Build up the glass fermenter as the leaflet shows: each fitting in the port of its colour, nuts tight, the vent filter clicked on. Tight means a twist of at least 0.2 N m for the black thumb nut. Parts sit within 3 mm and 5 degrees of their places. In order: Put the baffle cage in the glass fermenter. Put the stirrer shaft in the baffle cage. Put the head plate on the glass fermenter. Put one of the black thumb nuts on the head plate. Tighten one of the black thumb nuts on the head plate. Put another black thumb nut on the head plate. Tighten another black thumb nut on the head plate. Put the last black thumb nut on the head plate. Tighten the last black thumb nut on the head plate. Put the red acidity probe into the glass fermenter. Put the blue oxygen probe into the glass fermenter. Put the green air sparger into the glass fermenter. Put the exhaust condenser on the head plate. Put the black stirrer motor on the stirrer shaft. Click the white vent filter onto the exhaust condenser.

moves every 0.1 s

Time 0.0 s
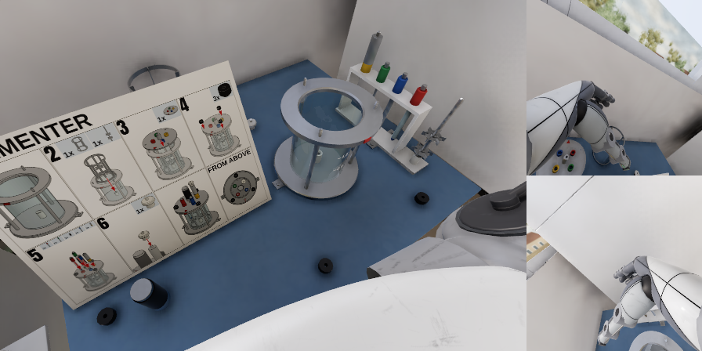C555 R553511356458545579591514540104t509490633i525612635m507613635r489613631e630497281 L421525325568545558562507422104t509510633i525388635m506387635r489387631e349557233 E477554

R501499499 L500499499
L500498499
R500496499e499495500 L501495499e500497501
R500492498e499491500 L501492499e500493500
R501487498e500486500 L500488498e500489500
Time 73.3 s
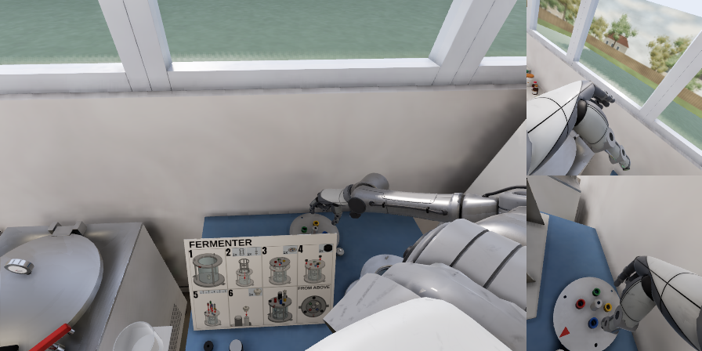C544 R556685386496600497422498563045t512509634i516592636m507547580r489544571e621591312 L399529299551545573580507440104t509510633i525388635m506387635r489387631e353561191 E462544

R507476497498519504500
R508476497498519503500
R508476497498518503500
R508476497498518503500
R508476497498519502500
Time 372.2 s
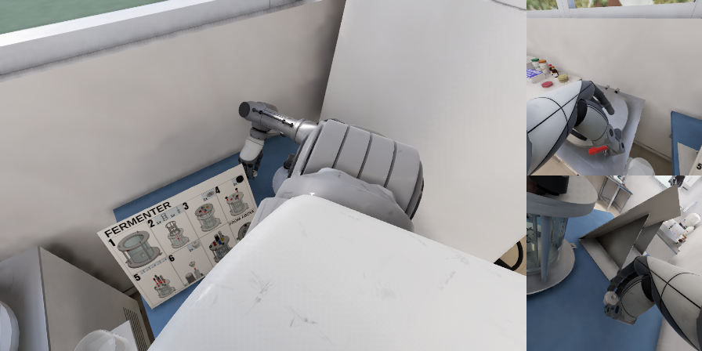C552 R491690402500600501446501416021t515531633i526569635m506568635r489543568e544610357 L370622236514582555597500475018t516473622i518425623m507453580r489457571e393556118 E436552

R502441499t503529490i498484495m500485494r500500497
R504442498499502500500t502528490r500500497
R507442496499504500500t502528490r500501497
R512443493499507501500t502529489r500501497
R518443490499510501500t502529489r500501497
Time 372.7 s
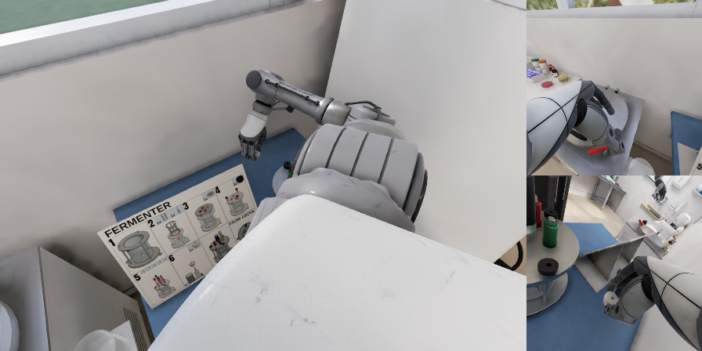C552 R495661400500600501440501420021t515531634i527568635m507567635r489545563e561599358 L370623236514582555597500475018t516473622i518425623m507453580r489457571e394556118 E436552

R524447487499514500500t502529489r500501497
R528451484499517500500t502529489
R531457483499519501500t502529489r500501499
R532463482499520501500t502529489r500501499
R533468482498520500500t502529489
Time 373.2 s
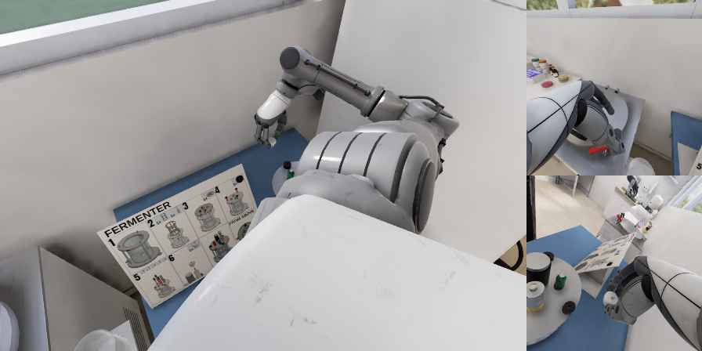C552 R507640393500600501420501440021t515531634i527568635m507567635r489546561e584590348 L369622237514582555597500475018t516473622i518425623m507453580r489457571e393556118 E436552

R533470482499520500500t502529489
R533473482499520500500t502529489
R534474482499521500500t502529489
R534477482499521500500t502529489
R533481482500520500500t502529489
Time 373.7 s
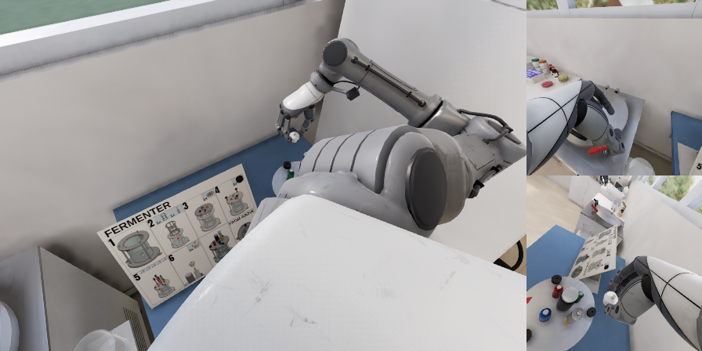C552 R525626384500600500403500475021t515531634i527568635m507567635r489546560e602586329 L369622237514582555597500475018t516473622i518425623m507453580r489457571e393556118 E436552

R532490482500520500500t502529489
R530500484499518500500t502529489
R520510489499512500500t502529489
R510516495t502529490
R502512499500501500500t502529490
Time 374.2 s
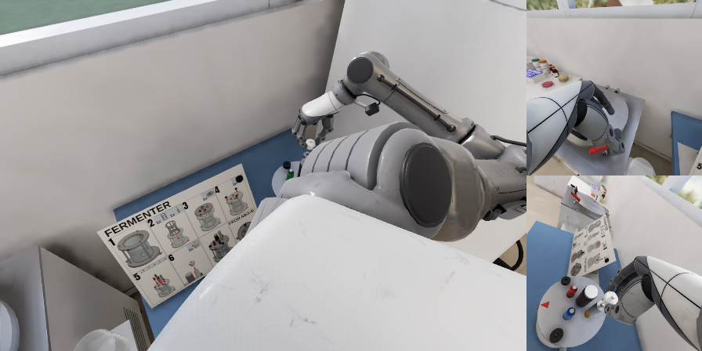C552 R535629378500600500400500496021t515531634i527568635m507567635r489546560e609588312 L369623237514582555597500475018t516473622i518425623m507453580r489457571e393556119 E436552

R501505500t502529489
Rt502529489
Rt502529489
Rt502529489
Rt502529489
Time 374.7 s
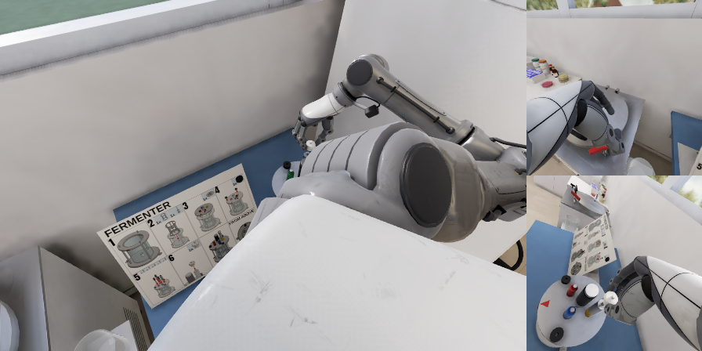C552 R535629378500600500400500496021t515531634i527568635m507567635r489546560e609588312 L369623237514582555597500475018t516473622i518425623m507453580r489457571e393556118 E436552

R500500500t502529489
R500505500500500502500t502529490i496484494
R500511500499500503500t502529490
R501513500499500503500t502529490i497484494
R501511500t502529489
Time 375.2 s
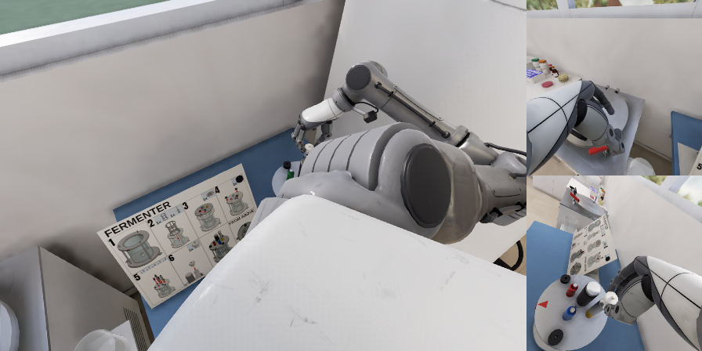C552 R535633379497600499400497496021t515530634i526568635m507567635r489546560e608591311 L369623237514582555597500475018t516473622i518425623m507453580r489457571e393556118 E436552

R501508499t502529489
R501507499t502529489
R500507499t502529489
R501506499t502529489
R501508499t502529490
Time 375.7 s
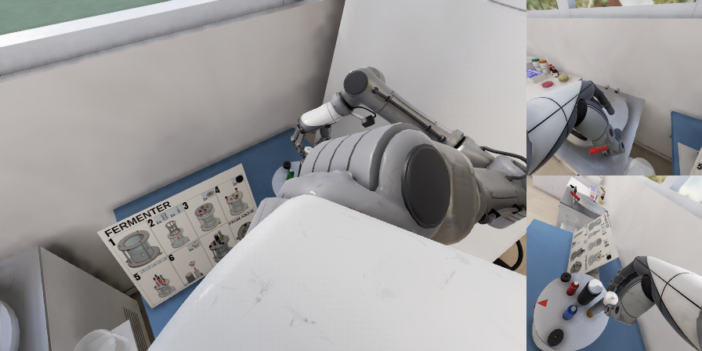C552 R535636379497600499400497496021t515530633i526568635m507567635r489546560e607593311 L369623237514582555597500475018t516473622i518425623m507453580r489457571e393556119 E436552

R502510499t502529490m499486494
Rt502529490i497485495
R502508500t503530489i497486495
R502505500t503530489
R502502500t503530489
